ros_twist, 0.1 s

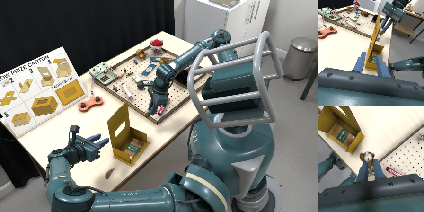R 410 -146 868, 23 18 -96, 76 -65 6, 15. L 472 115 909, -2 -90 -43, -100 1 2, 30. Base. Camera -49 569 1712, 36 -62 -69, -87 -50 -1

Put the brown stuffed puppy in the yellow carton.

right_twist: {linear: {x: -0.007, y: 0.219, z: -0.029}, angular: {x: -0.04, y: -0.05, z: 1.00}}
right_gripper: {position: 0.014}
left_twist: {linear: {x: 0.000, y: 0.000, z: 0.000}, angular: {x: 0.00, y: 0.00, z: 0.00}}
left_gripper: {position: 0.030}
cmd_vel: {linear: {x: 0.000, y: 0.000}, angular: {z: 0.00}}
